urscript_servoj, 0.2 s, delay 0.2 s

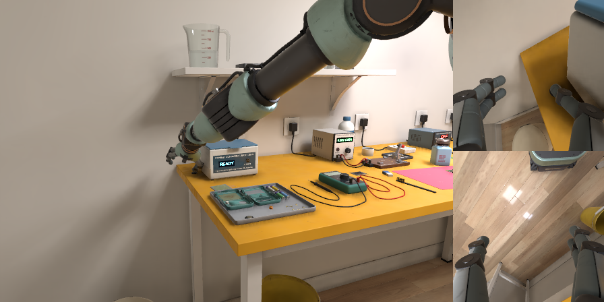R joints 25 0 83 0 -108 -90, 544 -237 -6, 0 0 -100, 0 100 0, 126, tips 0 -75 146, 12 74 147, -12 74 147. L joints 18 55 39 45 -23 69, 500 850 39, 56 57 -60, 39 -82 -41, 73, tips 0 45 146, 12 -45 147, -12 -45 147. Torso joints 711. Camera -399 257 327, 89 41 -22, 42 -91 -1
servoj([0.4367, -0.0008, 1.4416, -0.0019, -1.8778, -1.5716]) # right
rq_move(0) # right
set_thumb([0.000, -0.075, 0.146]) # right
set_index([0.012, 0.074, 0.147]) # right
set_middle([-0.012, 0.074, 0.147]) # right
servoj([0.3067, 0.9588, 0.6772, 0.7876, -0.4092, 1.2059]) # left
rq_move(107) # left
set_thumb([0.000, 0.045, 0.146]) # left
set_index([0.012, -0.045, 0.147]) # left
set_middle([-0.012, -0.045, 0.147]) # left
set_torso([0.711])

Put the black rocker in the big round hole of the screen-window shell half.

servoj([0.4382, -0.0027, 1.4396, -0.0044, -1.8778, -1.5716]) # right
servoj([0.2348, 1.0198, 0.7714, 0.9024, -0.6111, 1.1726]) # left
rq_move(104) # left
set_thumb([0.000, 0.047, 0.146]) # left
set_middle([-0.012, -0.044, 0.147]) # left
